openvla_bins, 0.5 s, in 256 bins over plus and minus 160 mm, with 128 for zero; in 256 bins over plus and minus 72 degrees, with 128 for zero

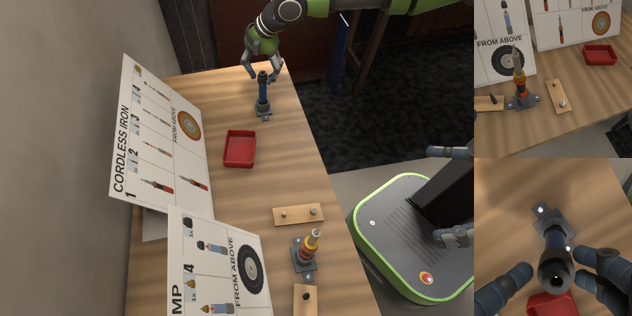R 73 -242 794, 9 55 83, 93 26 -26, 34, tips 0 -26 145, 12 25 147, -12 25 147. L 308 50 405, -73 16 66, 27 -82 50, 126, tips 0 75 145, 12 -74 147, -12 -74 147. Camera 682, -9 -54 -84

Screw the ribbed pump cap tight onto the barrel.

128 128 128 128 128 127 49 128 131 128 128 123 128 128 124 128 128 128 128 128 128 128 255 128 128 128 128 128 128 128 128 128
